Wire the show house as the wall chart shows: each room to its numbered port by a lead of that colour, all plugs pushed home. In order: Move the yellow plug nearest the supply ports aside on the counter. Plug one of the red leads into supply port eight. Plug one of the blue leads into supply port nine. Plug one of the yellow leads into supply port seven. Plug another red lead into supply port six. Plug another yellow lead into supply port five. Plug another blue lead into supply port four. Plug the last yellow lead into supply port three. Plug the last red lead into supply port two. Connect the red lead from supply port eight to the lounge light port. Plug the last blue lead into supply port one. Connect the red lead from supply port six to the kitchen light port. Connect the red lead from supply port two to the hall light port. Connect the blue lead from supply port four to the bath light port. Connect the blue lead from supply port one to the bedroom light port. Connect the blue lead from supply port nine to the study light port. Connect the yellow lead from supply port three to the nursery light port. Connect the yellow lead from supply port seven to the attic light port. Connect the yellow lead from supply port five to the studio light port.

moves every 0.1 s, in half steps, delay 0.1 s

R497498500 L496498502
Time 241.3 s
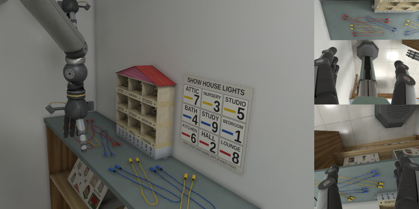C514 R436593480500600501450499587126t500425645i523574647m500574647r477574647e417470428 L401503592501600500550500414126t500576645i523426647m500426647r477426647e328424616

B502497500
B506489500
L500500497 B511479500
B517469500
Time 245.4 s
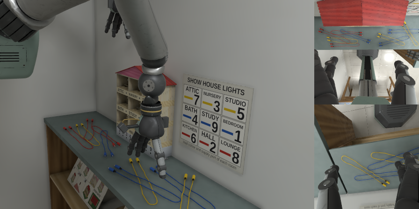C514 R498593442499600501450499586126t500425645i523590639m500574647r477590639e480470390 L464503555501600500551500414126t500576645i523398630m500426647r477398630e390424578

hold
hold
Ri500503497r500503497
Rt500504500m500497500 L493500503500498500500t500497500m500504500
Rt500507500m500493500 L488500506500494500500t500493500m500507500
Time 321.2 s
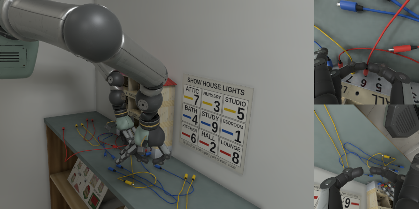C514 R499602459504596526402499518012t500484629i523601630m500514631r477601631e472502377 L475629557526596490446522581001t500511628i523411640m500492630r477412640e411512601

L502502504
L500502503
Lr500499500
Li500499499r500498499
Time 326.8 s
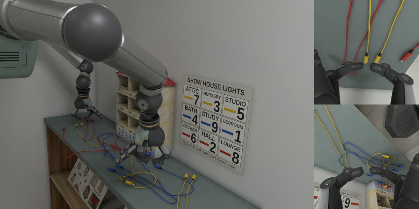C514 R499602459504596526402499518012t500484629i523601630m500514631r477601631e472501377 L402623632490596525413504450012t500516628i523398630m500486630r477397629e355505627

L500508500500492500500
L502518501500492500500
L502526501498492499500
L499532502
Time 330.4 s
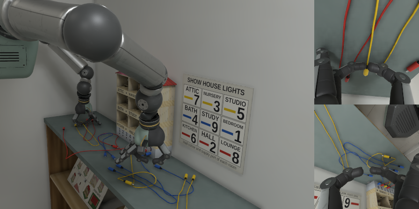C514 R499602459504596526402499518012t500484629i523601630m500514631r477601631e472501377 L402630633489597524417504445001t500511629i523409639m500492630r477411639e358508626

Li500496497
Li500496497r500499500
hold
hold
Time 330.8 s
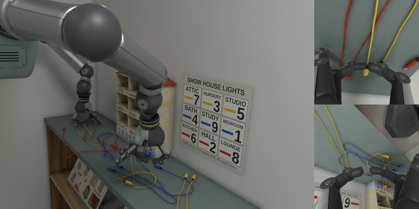C514 R499602459504596526402499518012t500484629i523601630m500514631r477601631e472501377 L401630633489597523417504445001t500511629i523407637m500492630r477410639e358508626

L496492495507500505500t500498499r500499499
L494482491513500509500r500497498
L498470479524504515500
L503462465532512518500
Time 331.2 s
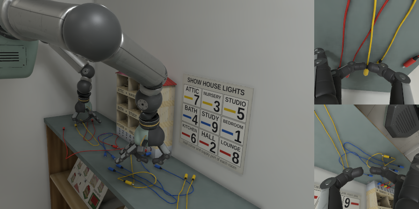C514 R499602459504596526402499518012t500484629i523601630m500514631r477601631e472501377 L401627632484594530417504445001t500511629i523406636m500492630r477407637e363508625

L519464445528524512500r500498498
L533474425521536505500e585512477
L542488412511544498500e578514472
L551496404503552495500r500497498e566516473
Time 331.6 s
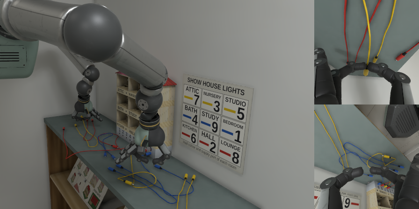C514 R499602459504596526402499518012t500484629i523601630m500514631r477601631e472502377 L407620619488586550406507465001t500511629i523406636m500492630r477408638e380511621

L555500402499554494500e558518473
L555500404497554493500e551516473
L562500409497554493500e546510476
L567500413496554492500e538504478
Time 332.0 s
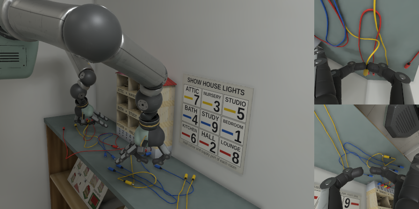C514 R499602459504596526402499518012t500484629i523601630m500514631r477601631e472501377 L420620598513586550401511506001t500511629i523406636m500492630r477405636e392514615

L572498416495556494500
L575498418495556494500e504504498
L579498423495554494500e502498501
L582498426493554493500e506488499
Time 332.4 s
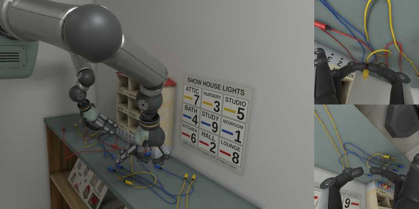C514 R499602459504596526402499518012t500484629i523601630m500514631r477601631e472501377 L438621579534586537412515546001t500511628i523406636m500492630r477405635e396515613

L584498427492554494500e506490499
L582502433491552496500e500504497
L572514450492542497500
L558528470494530498500i500500499e508518489
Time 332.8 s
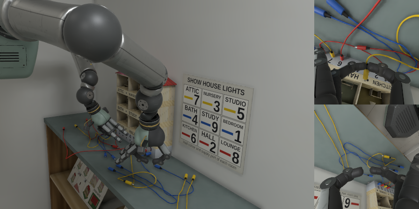C514 R499602459504596526402499518012t500484629i523601630m500514631r477601631e472502377 L456622564547587517437520575001t500511628i523406636m500492630r477405635e398515611

L544534490492520501500e497524493
L531534508489512509500e498516496
L524522517482510522500
L518512516479510529500
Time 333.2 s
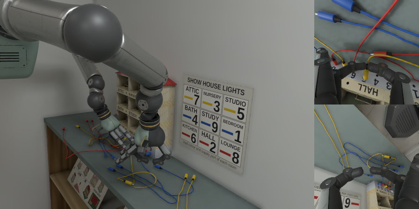C514 R499602459504596526402499518012t500484629i523601630m500514631r477601631e472502377 L466629562544590505446522582001t500511628i523410639m500492630r477405635e399518609

L514504512483506524500
L507500507487504518500
Li500495496
hold
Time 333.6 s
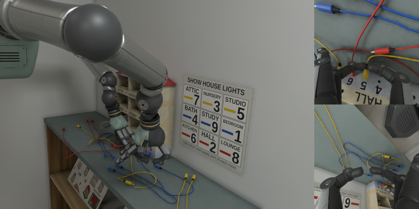C514 R499602459504596526402499518012t500484629i523601630m500514631r477601631e472501377 L469630564528596492446522581001t500511628i523410639m500492630r477405635e402516608

L496498502i500494496
hold
hold
hold
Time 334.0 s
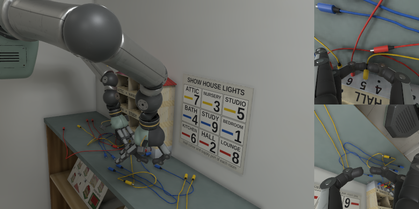C514 R499602459504596526402499518012t500484629i523601630m500514631r477601631e472501377 L468630564528596492446522581001t500511628i523407637m500492630r477405635e402516608

hold
hold
L497500498499500502500
L498504499
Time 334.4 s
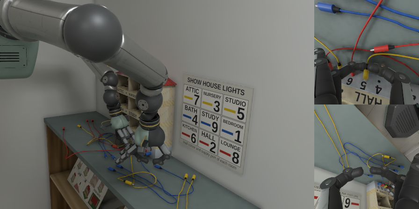C514 R499602459504596526402499518012t500484629i523601630m500514631r477601631e472501377 L468630564528596492446522581001t500511628i523406636m500492630r477405635e402516608

L498508499498500503500
L498512499497500505500
L498510499498502503500
L497504500499502502500
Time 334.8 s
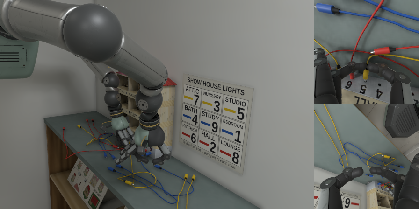C514 R499602459504596526402499518012t500484629i523601630m500514631r477601631e472501377 L468633563525596490446522581001t500511628i523406636m500492630r477405635e403518606

L497500500
hold
hold
hold
L499498502
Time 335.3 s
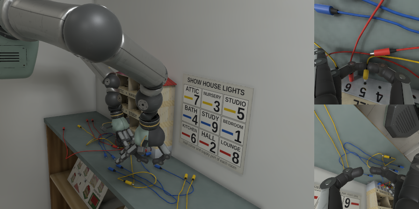C514 R499602459504596526402499518012t500484629i523601630m500514631r477601631e472501377 L468633563524596490446522581001t500511628i523406636m500492630r477405635e403518606

L500496503
L504496505
L507500507
L507502507
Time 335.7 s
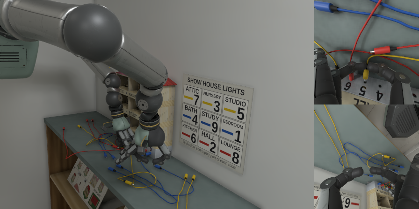C514 R499602459504596526402499518012t500484629i523601630m500514631r477601631e472501377 L470633564524596490446522581001t500511628i523406636m500492630r477405635e404518606

L507502507
L504502505
L502500504
hold
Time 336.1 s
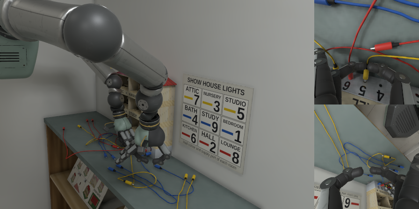C514 R499602459504596526402499518012t500484629i523601630m500514631r477601631e472501377 L471634565524596490446522581001t500511628i523406636m500492630r477405635e404518606

hold
hold
L499496502502500497500
L499492502503500495500t500497499i500499499m500504498
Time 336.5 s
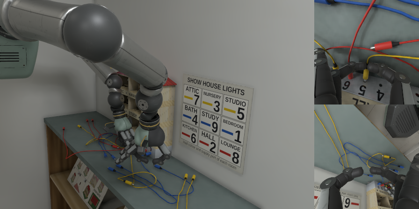C514 R499602459504596526402499518012t500484629i523601630m500514631r477601631e472501377 L471634565525596490447522582001t500511628i523406636m500492630r477405635e404518606

L499488502504500491500i500501501m500505497r500502501
L499484502506500487500t500496498i500503502m500506497r500504503e494490508
L500486503t500497498m500505497r500504503
L504492505502500497500i500502501m500506497r500505503
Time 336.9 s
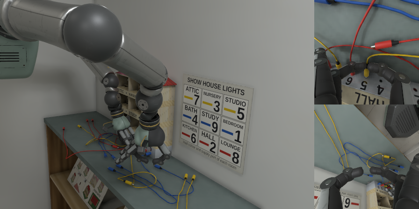C514 R499602459504596526402499518012t500484629i523601630m500514631r477601631e472501377 L471631565531595494448522583001t500511629i523409638m500492631r477407638e403516607

L510494507t500496498i500504502r500503502
L515494510i500505503r500502501
L518492513i500506504r500504502
L520492514i500506503
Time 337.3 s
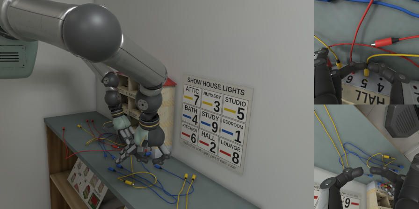C514 R499602459504596526402499518012t500484629i523601630m500514631r477601631e472502377 L472631566531595494448522583001t500511629i523413641m500492631r477412640e403516607

L520492517i500504502r500505503
L515494513r500505502
Li500503501r500504502
hold
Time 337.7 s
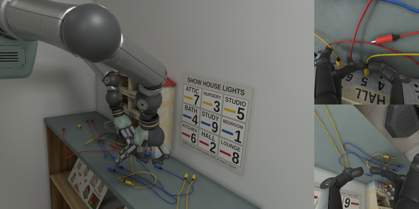C514 R499602459504596526402499518012t500484629i523601630m500514631r477601631e472502377 L472631566531595493448522583001t500511629i523418643m500492631r477419644e403516607

Li500503501r500504502
Li500503501r500503501
hold
L514494512
